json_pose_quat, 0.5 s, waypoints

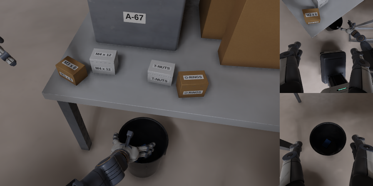R 685 -29 430, 67 30 -68, 40 -91 0, 126, tips 0 -75 145, 12 74 146, -12 74 147. L 504 262 825, 27 -21 -94, -9 -98 20, 126, tips 0 75 145, 12 -74 147, -12 -74 147. Camera 433 -297 1193, 45 43 -78, 69 -73 0
{"right": {"position": [0.685, -0.029, 0.430], "rotation": [0.084, -0.897, -0.189, -0.392], "gripper": 0.126, "thumb": [0.000, -0.075, 0.145], "index": [0.012, 0.074, 0.146], "middle": [-0.012, 0.074, 0.147]}, "left": {"position": [0.504, 0.262, 0.825], "rotation": [0.104, 0.984, -0.032, 0.139], "gripper": 0.126, "thumb": [0.000, 0.075, 0.145], "index": [0.012, -0.074, 0.147], "middle": [-0.012, -0.074, 0.147]}}

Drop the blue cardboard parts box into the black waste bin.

{"right": {"position": [0.683, -0.030, 0.433], "thumb": [0.000, -0.076, 0.146]}, "left": {"position": [0.505, 0.262, 0.824]}}
